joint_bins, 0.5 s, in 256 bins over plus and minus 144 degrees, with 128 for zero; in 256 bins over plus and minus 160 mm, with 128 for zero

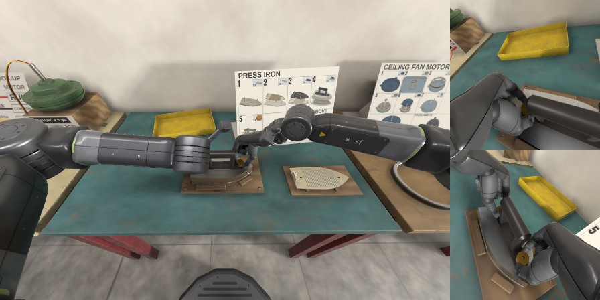R joints 103 44 -97 107 -86 45 -158, 490 -54 71, -21 20 -96, 71 71 0, 9, tips 16 30 124, 15 64 125, 7 44 64, -10 41 57, -22 41 52. L joints 101 29 -94 122 52 -102 138, 487 82 71, 20 -22 -95, -73 -68 1, 9, tips 14 -30 124, 15 -63 125, 7 -44 65, -10 -41 58, -22 -40 53. Torso joints 179. Base. Head 0 37. Camera 165 0 479, 68 0 -73, 0 -100 0

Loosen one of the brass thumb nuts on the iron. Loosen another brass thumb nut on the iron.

130 129 126 136 108 129 160 36 129 119 130 127 137 130 128 128 130 128 127 129 128 128 129 130 140 126 132 125 153 99 37 126 138 130 128 118 130 128 128 129 128 128 128 128 128 129 128 128 128 128 128 128
